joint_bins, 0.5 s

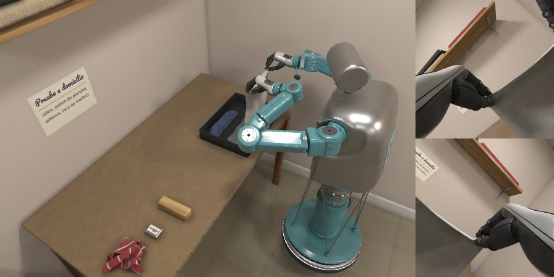R joints 93 28 -58 139 19 -115 69, 491 -103 1197, 69 0 -72, 72 0 69, 0, tips 15 37 125, 22 49 125, 4 49 126. L joints 94 30 -61 142 20 -115 73, 482 106 1185, 69 0 -72, -72 0 -69, 0, tips 16 -39 125, 22 -53 126, 4 -49 126. Torso joints 265. Base. Camera -46 1203 2006, 43 -60 -68, -84 -54 -6

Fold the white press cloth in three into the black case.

117 129 130 118 138 134 126 0 128 128 128 128 128 128 128 128 128 115 130 129 118 136 137 127 0 128 128 128 128 128 128 128 128 128 128 128 128 128
